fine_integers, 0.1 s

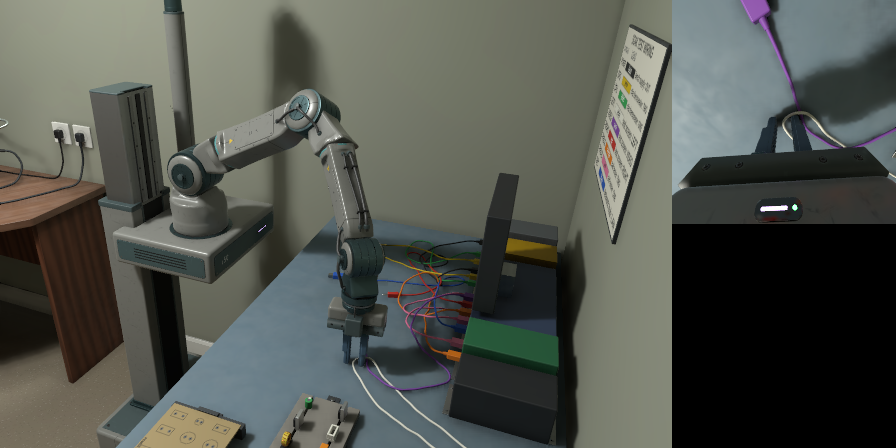R 591 -261 13, 1 -8 -100, 99 12 0, 20. Base. Camera 838 -1073 710, -31 85 -43, 93 36 3
59116,-26095,1276,20492,23024,-836,1967,0,0,0

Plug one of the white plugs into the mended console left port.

59122,-26093,1166,20489,23022,-842,0,1,0,-3
